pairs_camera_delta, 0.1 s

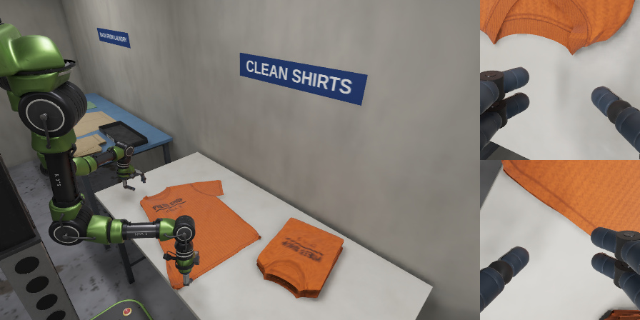R -183 426 1102, 6 62 79, 12 -79 61, 50, tips 0 -34 145, 12 33 147, -12 33 146. L -576 137 1617, 32 65 69, -69 66 -31, 50, tips 0 35 146, 12 -33 147, -12 -32 147. Base. Camera 1017, -1 -87 -50

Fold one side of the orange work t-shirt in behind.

R: position x=+32 y=-34 z=+21 rotation rx=-1.8 ry=+8.1 rz=+5.0 grip=+1 thumb thumb_x=+0 thumb_y=-1 thumb_z=+0 index index_x=+0 index_y=+0 index_z=+0 middle middle_x=+0 middle_y=+0 middle_z=+0 | L: position x=+17 y=-23 z=+2 rotation rx=-1.9 ry=+0.4 rz=+2.3 grip=+1 thumb thumb_x=+0 thumb_y=+0 thumb_z=+0 index index_x=+0 index_y=+0 index_z=+0 middle middle_x=+0 middle_y=+0 middle_z=+0 | base forward=+0 left=+0 turn_left=+0.0
